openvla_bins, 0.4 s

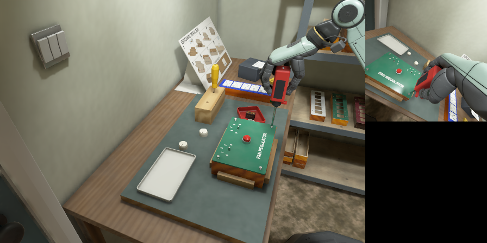R 302 -102 787, 3 81 58, -91 -21 35, 35, tips 17 28 148, 32 81 149, 7 83 149, -13 51 68. Base. Camera 649, -6 -80 -60

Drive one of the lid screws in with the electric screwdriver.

128 129 128 128 128 128 44 128 128 128 128 128 128 128 128 128 128 128 128 128 128 128
